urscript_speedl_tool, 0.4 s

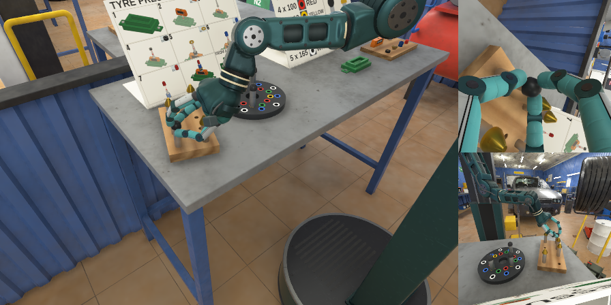R -121 374 522, -81 58 8, -42 -67 61, 18, tips 0 -19 152, 11 6 152, -18 10 152. Base. Camera 464, -1 66 75, 100 1 0

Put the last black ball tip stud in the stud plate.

speedl(in_tool([0.026, 0.037, -0.034, 0.00, 0.00, 0.00]), a=5)
rq_move(250)
set_thumb([0.000, 0.000, 0.000])
set_index([0.000, 0.000, 0.002])
set_middle([0.002, -0.001, -0.003])
set_base([0.000, 0.000, 0.000])
